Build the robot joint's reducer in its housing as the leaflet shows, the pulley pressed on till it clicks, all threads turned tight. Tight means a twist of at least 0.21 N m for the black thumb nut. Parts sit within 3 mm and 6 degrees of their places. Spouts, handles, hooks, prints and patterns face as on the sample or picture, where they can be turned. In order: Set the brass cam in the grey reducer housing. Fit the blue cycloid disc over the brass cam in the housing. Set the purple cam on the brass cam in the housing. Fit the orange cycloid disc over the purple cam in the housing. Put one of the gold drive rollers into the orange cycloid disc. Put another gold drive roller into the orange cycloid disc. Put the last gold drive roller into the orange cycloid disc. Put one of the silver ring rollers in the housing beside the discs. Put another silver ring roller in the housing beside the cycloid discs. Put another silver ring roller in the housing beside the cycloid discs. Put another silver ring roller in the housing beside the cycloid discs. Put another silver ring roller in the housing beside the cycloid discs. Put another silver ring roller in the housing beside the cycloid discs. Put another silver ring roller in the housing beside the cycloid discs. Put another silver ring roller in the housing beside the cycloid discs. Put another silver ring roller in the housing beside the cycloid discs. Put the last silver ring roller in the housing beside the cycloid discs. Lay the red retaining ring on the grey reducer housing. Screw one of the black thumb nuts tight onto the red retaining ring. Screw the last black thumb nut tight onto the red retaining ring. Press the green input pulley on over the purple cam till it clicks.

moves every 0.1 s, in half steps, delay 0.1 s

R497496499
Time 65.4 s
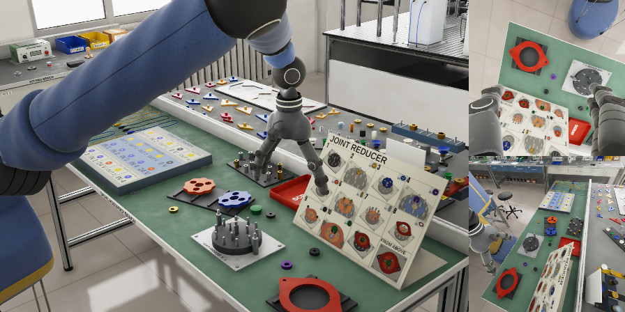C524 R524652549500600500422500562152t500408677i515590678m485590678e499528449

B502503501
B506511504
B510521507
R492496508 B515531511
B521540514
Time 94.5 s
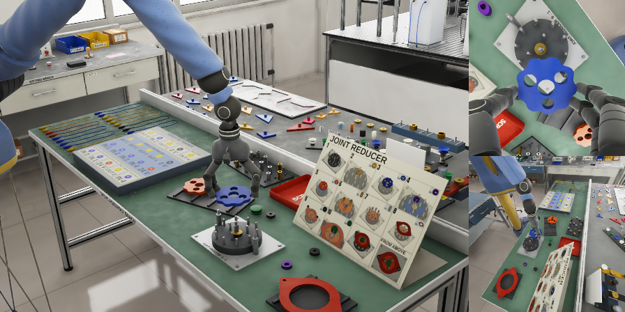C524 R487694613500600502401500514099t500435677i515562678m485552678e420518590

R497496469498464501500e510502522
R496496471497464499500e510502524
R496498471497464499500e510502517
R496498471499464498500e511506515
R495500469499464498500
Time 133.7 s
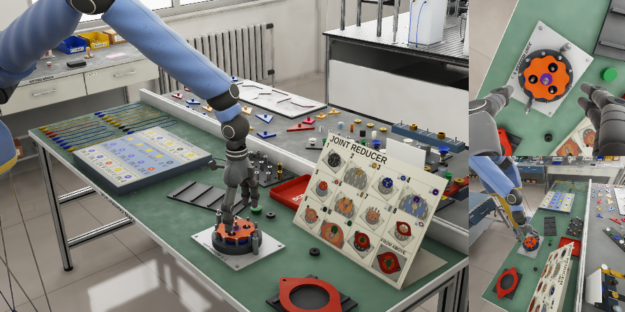C524 R492700593499600501543499590135t500420678i515578679m485578679e417535563

Ri500513499m500513499
Rt500493499
hold
hold
R503482512t500504500i500495500m500495500
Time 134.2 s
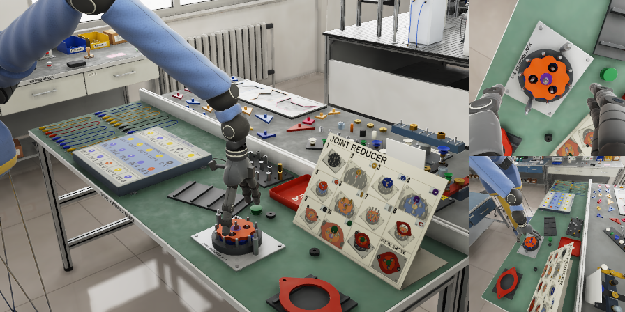C524 R492700593499600501543499590152t500408677i515591678m485591678e417535563

R508468527t500512500i500487500m500488500
R516470556i500488500m500489500
R526482583497498499500t500510499i500489499m500490499
R533492599t500507500i500489500m500490500
R537496604t500506500i500488500m500489500
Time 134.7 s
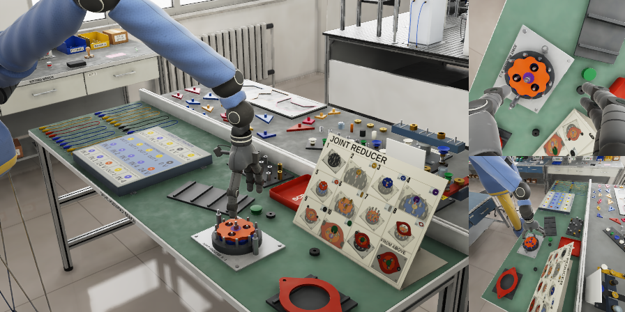C524 R498695610499600500542500591127t500423677i515573678m485574678e422536569

R535498605500498500500t500506500i500488500m500489500
R533498604t500507500i500488500m500489500
R533496604t500508500i500488500m500489500e550546550
R534496603t500508500i500488500m500489500
R533498604501498497500t500508500i500488500m500489500
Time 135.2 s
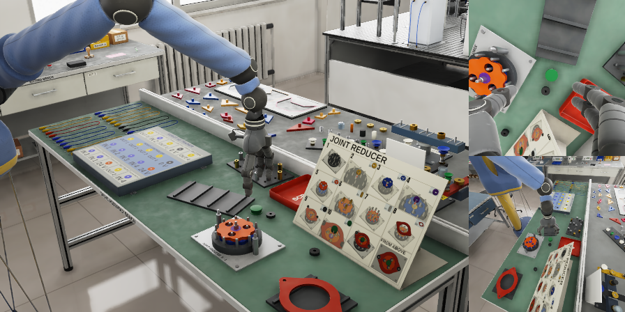C524 R507695636499600500541501591102t500433677i515556678m485559678e432544579

R534498601t500509500i500488500m500488500
R534496603t500509500i500488500m500488500
R534498601500498500500t500510500i500488500m500488500
R527498586t500509500i500488500m500488500
R521498572t500511500i500488500m500488500
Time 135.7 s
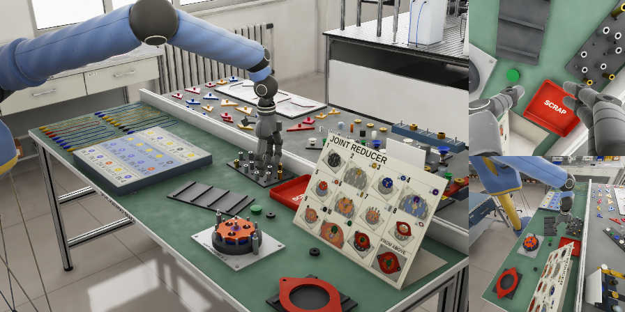C524 R518695666499600500539501592067t500448677i515536678m485539678e446563595

R518496562501498497500t500511500i500488500m500488500e530574533
R515496548t500512500i500488500m500487500
R508500534t500512500i500494500m500487500
R505502526t500513500i500495500m500494500
R505500526t500513500i500496500m500495500
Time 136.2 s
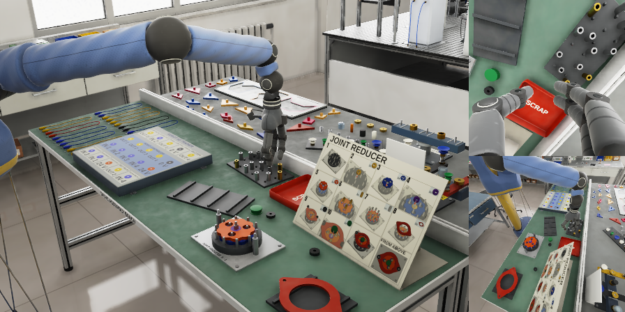C524 R522696679499600500539500592032t500467677i515522678m485521678e451576602

R506500524t500513500
R505500522t500504499i500496499m500494499
R505502522t500503500i500499500m500499500e509498540
R504512524t500503500e508480553
R504522524m500501500e506478554
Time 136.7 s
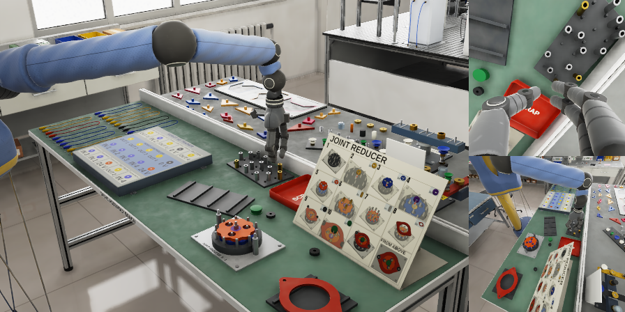C524 R525698686500600499539501592018t500478677i515518678m485518678e453576610

R503528523e506478559
R503532516e507492550
R500534509e506506534
R498528501e506516519
R497510497
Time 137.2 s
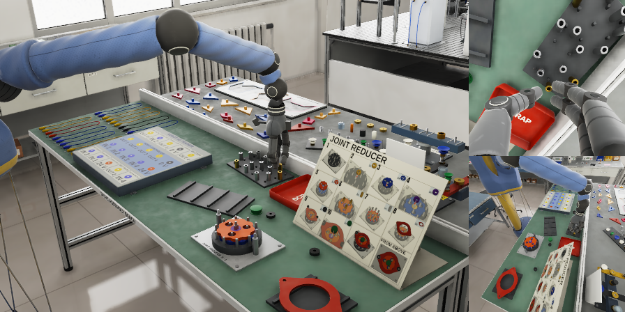C524 R526708690499600499539501592016t500480677i515518678m485518678e454574619

hold
hold
hold
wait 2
R497494497
hold
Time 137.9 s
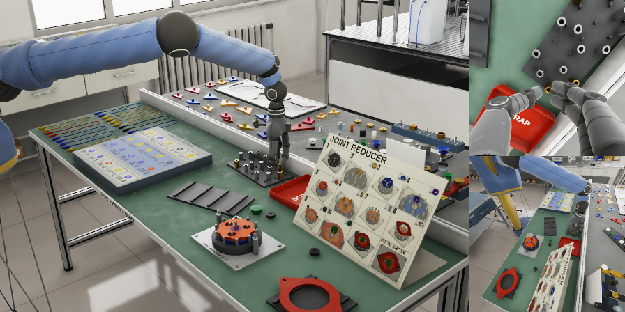C524 R526708690500600500539500592016t500480677i515518678m485518678e454574618

hold
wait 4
R499508494
R503522492
R504532494
R500530496t500505500i500496500m500496500
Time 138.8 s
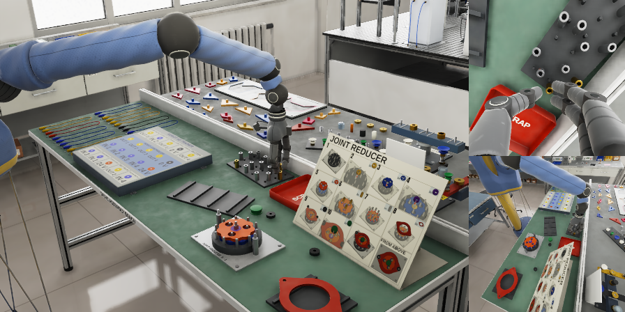C524 R527712689500600500539500592016t500480677i515518678m485518678e455575619

R497518497t500506500i500495500m500495500
Ri500495500m500495500
R495496498t500504498i500497499m500497499
Rt500504498i500497499m500497499
hold
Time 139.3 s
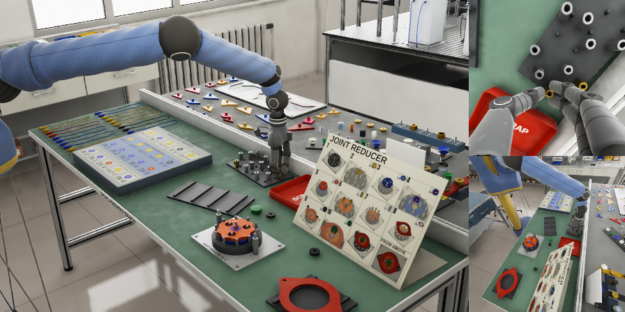C524 R527716689500600500539500592004t500487676i515513678m485513678e455577620

hold
Rt500502500
hold
hold
hold
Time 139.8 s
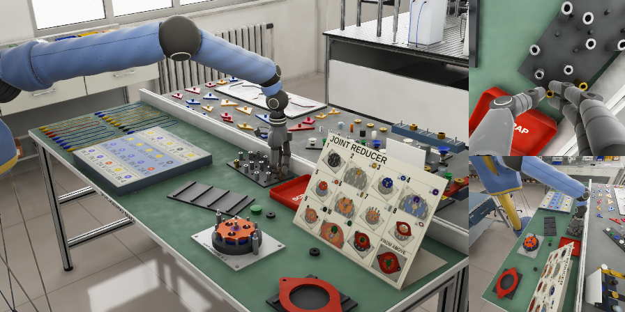C524 R527716689500600500539500592004t500487676i515513678m485513678e455577620

R497484497
R497470497
R497448497500498500500
R496434495
R493438488e496498482
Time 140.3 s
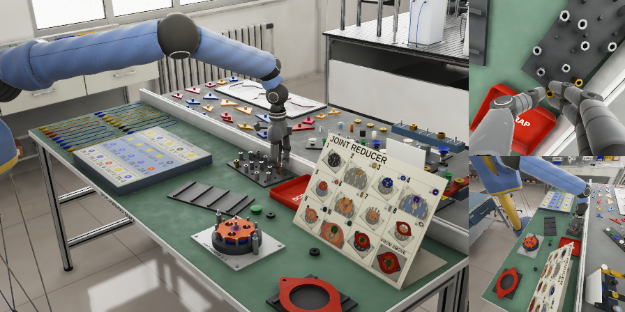C524 R527707689500600500538500593004t500487677i515513678m485513678e454574617

R490448478e497508473
R489456474e494488481
R489456474500500500500e490460493
R485466467e488456492
R483478457e487462486
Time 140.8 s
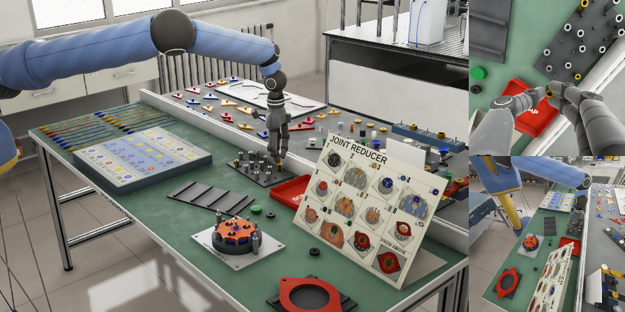C524 R525696683500600500538500593004t500487677i515513678m485513678e451568609

R483486453500498500500e486464484
R483488453e486460489
R477492442e480448489
R472492421e471428489
R465492402e466426482
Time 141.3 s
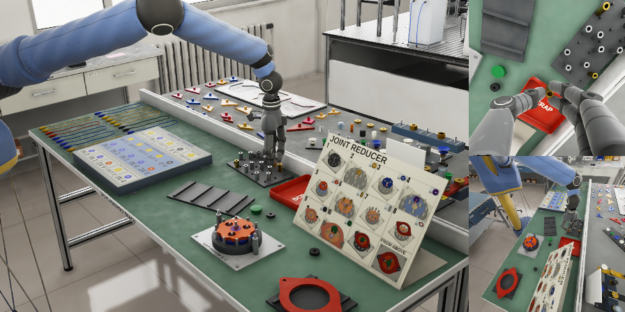C524 R520694669500600500537500593004t500487677i515513678m485513678e447556604

R464492393502498499500e466442467
R464496393e469464455
R463498392e470474452
R465496395501498502500e470476456
R464496393e469474459
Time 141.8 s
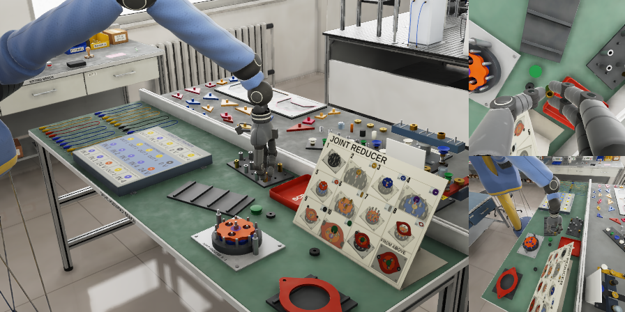C524 R510694638501600502536498593004t500487677i515513678m485513678e433536591

R463496396500498500500e470476461
R464496393e470478463
R464496393e471482465
R465496395500498500500e472486466
R466502399502498499500e476492469
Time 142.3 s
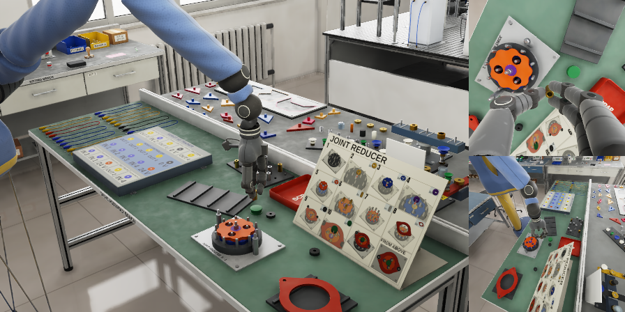C524 R501694609501600502534498594004t500487677i515513678m485513678e422528580

R468516412e489504474
R475528433
R488534462
R496532486
R497516499
